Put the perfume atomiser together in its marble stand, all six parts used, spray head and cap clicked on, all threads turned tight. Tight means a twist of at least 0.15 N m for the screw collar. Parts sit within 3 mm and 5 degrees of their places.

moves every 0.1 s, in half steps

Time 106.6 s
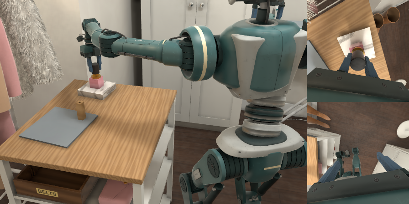C530 R625591586500600499597500524110e693551558 L430649589501600500578500563037e461592520

L500508500
L500514500
L500520500
L498520501
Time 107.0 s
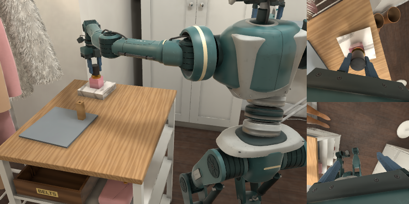C530 R625591586500600499597500524110e693551558 L430651589501600499578500563037e461593520

L500512500
L500512500
L500516500
L500520500
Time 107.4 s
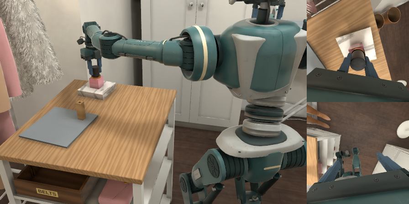C530 R625591585500600500597501524110e693550558 L430653588500600500577500563037e461594520

hold
hold
L498512501
L498504501
L498496501
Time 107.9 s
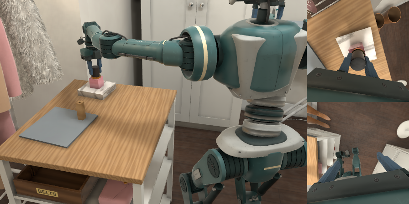C530 R625591585500600499597500524110e693551558 L430653588501600500577500563037e461594520

L500488500
L500486500
hold
hold
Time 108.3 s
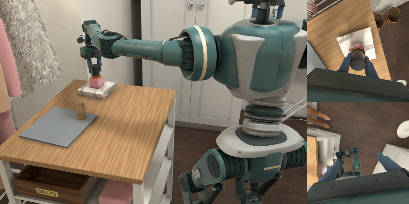C530 R625591586500600499597500524110e693551558 L430651588501600500577500563037e461593520

hold
L501482502500496500500
L501466502500488500500
L500464500500468500500
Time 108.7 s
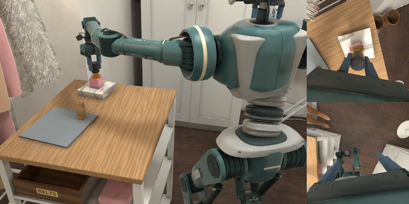C530 R625591586500600499597500524110e693550558 L430647589501600500573500568037e461592520

L499474498498450501500
L500478500498438501500
L500478500500436500500
L500480500500446500500
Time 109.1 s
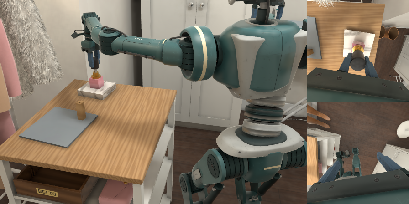C530 R625591586500600499597500524110e693550558 L430642589500600499538501593037e461590521

L500484500500460500500
L503492501500478500500
hold
hold
hold
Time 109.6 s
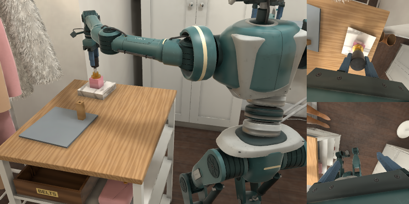C530 R625591586500600499597500524110e693550558 L430640589500600499525501597037e461589520

L497506499
L497512499
L500520500
L500526500
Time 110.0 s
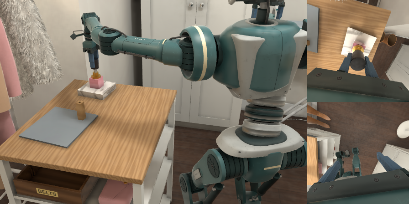C530 R625591586500600499597500524110e693551558 L430643589500600499525501597037e461590521

L500524500
L500520500
L500514500
L500510500502504499500
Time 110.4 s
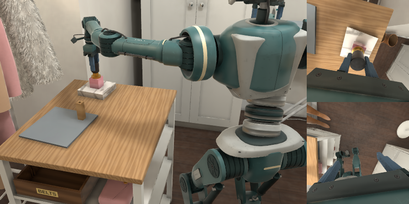C530 R625591586500600499597500524110e693551558 L430647589500600499525501597037e461592520

L500506500502512499500
L500506500500520500500
L500504500500522500500
L500504500500524500500
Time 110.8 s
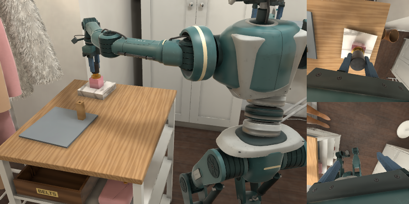C530 R625591586500600499597500524110e693551558 L430648589501600500538500592037e461592520

L500504500500524500500
L498504501500522500500
L500504500500518500500
L500504500500514500500
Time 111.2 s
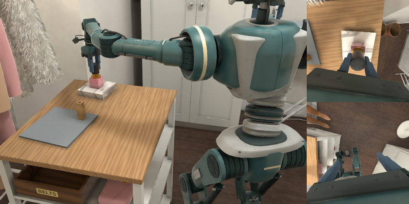C530 R625591586500600499597500524110e693551558 L430649589501600500552500586037e461593520

L500504500501508502500
hold
hold
hold
L500502500
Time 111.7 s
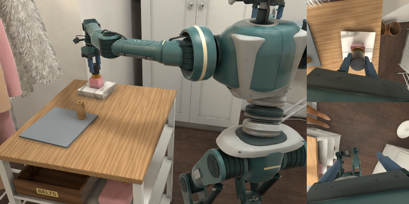C530 R625591586500600499597500524110e693551558 L430650589500600500554500584037e460593520

L500504500
L500506500
L498506501
L498506501
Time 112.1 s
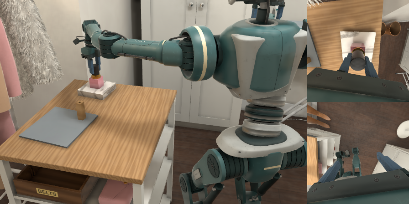C530 R625591586500600499597500524110e693551558 L430651589500600500553500585037e460593520

L500506500
L500506500
hold
L500504500
